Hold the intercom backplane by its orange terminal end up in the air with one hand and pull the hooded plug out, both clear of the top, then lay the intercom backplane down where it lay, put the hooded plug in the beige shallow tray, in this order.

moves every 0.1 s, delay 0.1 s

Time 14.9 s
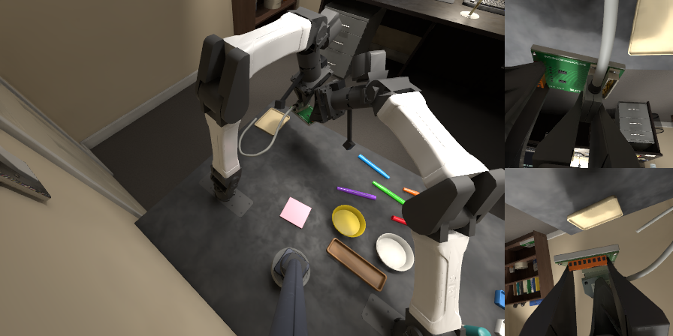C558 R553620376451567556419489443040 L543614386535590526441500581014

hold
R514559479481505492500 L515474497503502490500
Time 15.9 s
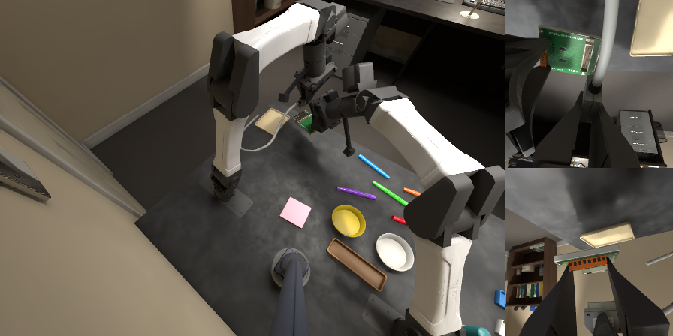C558 R557633372464577552418500443040 L544611385531593520442502581014

R503506496498501497500 L502495497499500498500
hold
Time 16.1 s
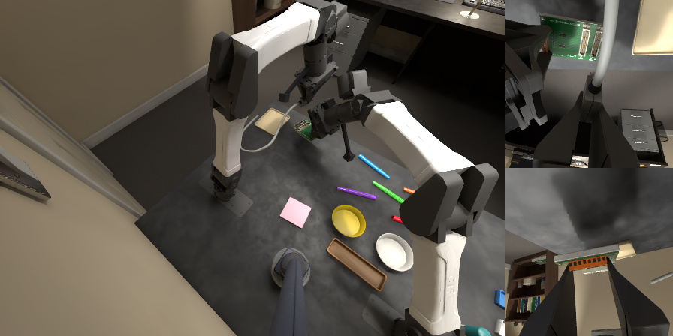C558 R558635371465579550417500444040 L544611385532593520442502581014

R503497502
hold
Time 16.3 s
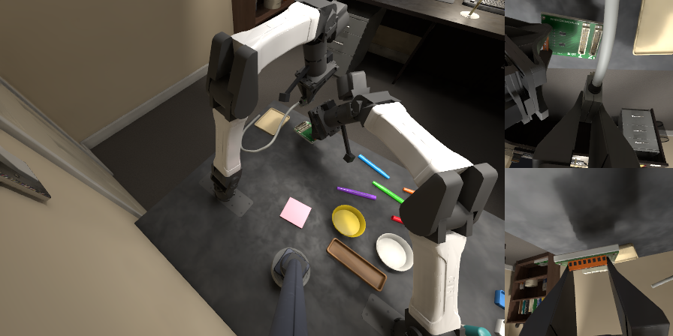C558 R558635370466580550417500444040 L545610385532593520442503581014

hold
hold
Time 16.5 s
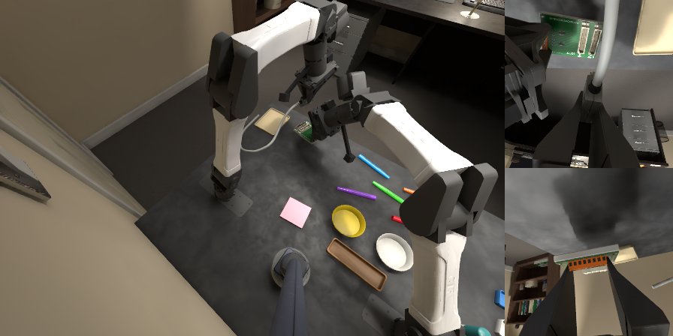C558 R558636370466580549417500444040 L545610385532593520442503581014

hold
R499495505503500500500 L500498500500498499500
R498498507504500501500 L497500503500496499500
R498503510505500503500 L493506508500493500500
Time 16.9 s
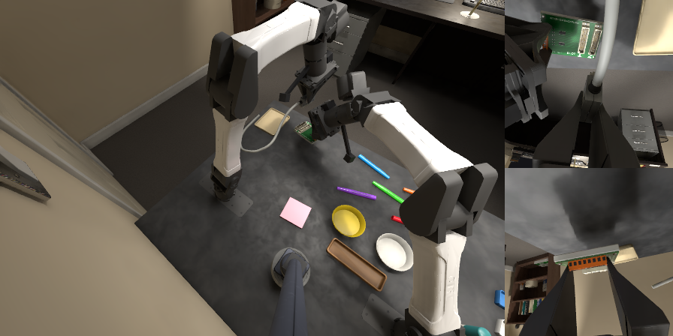C558 R558636370466580550417500444040 L544610386532593520441503580014

R494509510505500505500 L487512514500489500500
R492512511506500506500 L481518519500485500500
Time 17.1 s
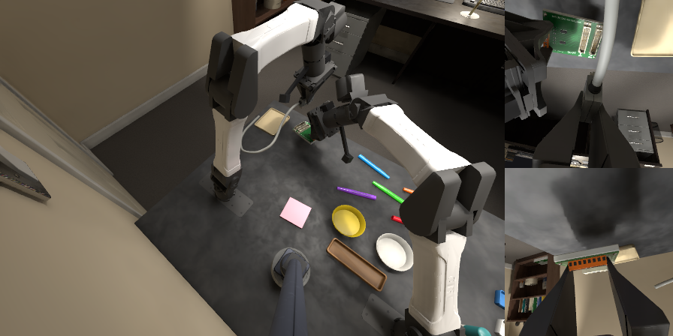C558 R558638372465578551417499444040 L543612387531593522437503578014

R491513513507500507500 L477523523501482501500
R492513513507500508500 L474527524501480501500
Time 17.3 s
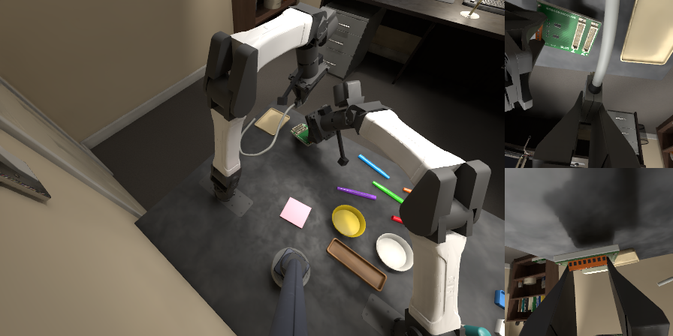C558 R556644373462576553417497444040 L538618392527593525427502569014

R492511512508500508500 L473528523501479501500
R493512509507500507500 L471529521501479500500
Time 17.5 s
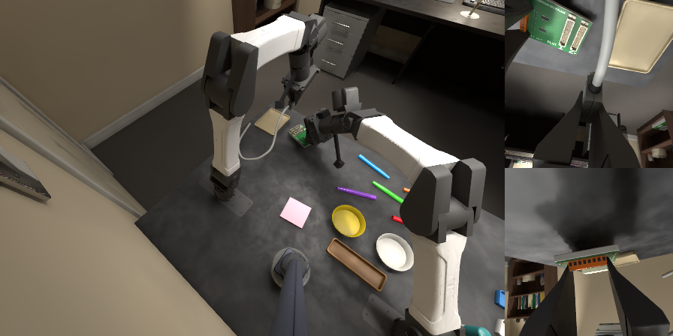C558 R555647375458572556417495444040 L534623397523593529419502559014

R495514506505499505500 L471529519502480500500
R498511505 L473527516502482500500
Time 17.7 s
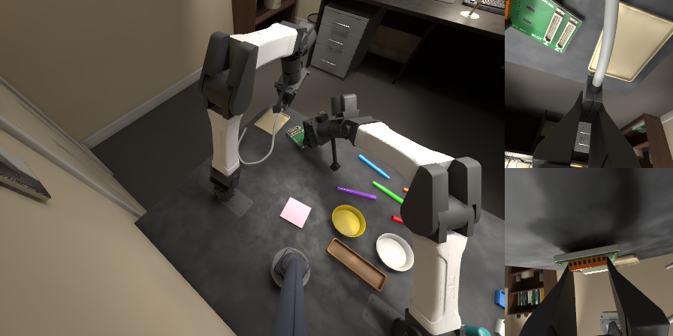C558 R554651375456570557417494444040 L528629401518593532412501547014

R499508506504500502500 L476525515501484501500
R499508504 L482520512501487501500
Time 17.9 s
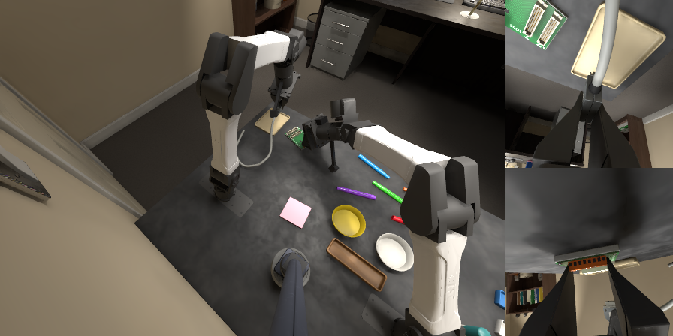C558 R553653376455568558418494444040 L524634404514593535407500538014

R500508502 L487517509501490500500
L491513505500493500500
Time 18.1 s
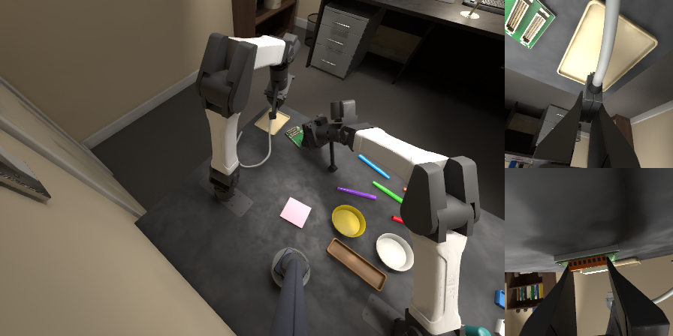C558 R553653377455567559418495444040 L522636405512592536405500532014

R501507499499500501518 L494510503
hold
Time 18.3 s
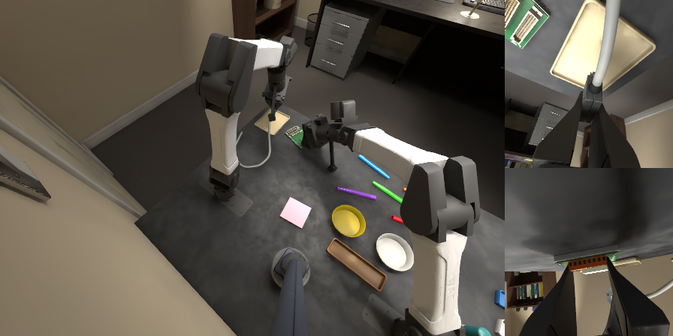C558 R553653377455566560418495444044 L520639406511592537404500529014

L498503501
R500508497
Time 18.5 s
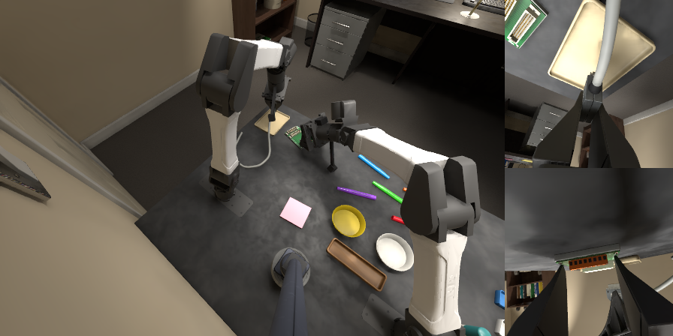C558 R553653377455566560418495444058 L520639406511592537404500529014

hold
L498502500
